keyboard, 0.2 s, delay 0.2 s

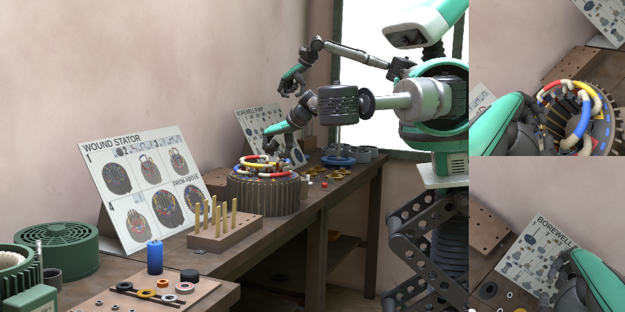R 224 186 2186, 11 99 -6, -88 12 46, 12, tips 18 28 107, 17 67 107, 7 43 74, -10 40 65, -22 39 59. L 129 331 1733, -12 99 7, 78 13 -62, 7, tips 17 -31 107, 18 -63 108, 7 -44 73, -10 -41 64, -21 -38 57. Base. Camera 1250, 0 18 98, 100 -1 0

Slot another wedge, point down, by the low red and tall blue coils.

L> a29 r1 s41 q2 little 0 -1 1
